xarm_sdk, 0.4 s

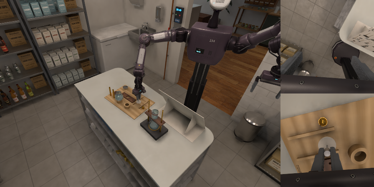R 432 -431 99, 1 0 -100, 93 -37 1, 13. L 482 393 535, 0 0 -100, 0 -100 0, 110. Base. Camera 1386 108 1087, -67 -37 -65, -48 88 0
right.set_servo_cartesian([432.3, -430.9, 99.2, 179.4, 0.0, 68.1])
right.set_gripper_position(98)
left.set_servo_cartesian([482.3, 393.1, 534.9, -180.0, 0.1, 0.0])
left.set_gripper_position(850)
base.move(0.0, 0.0, 0.0)

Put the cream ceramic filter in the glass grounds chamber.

right.set_servo_cartesian([447.0, -387.1, 181.5, 179.6, 0.1, 68.1])
right.set_gripper_position(49)
left.set_servo_cartesian([482.0, 393.3, 534.8, -180.1, 0.1, 0.0])
base.move(0.0, 0.1, 0.0)
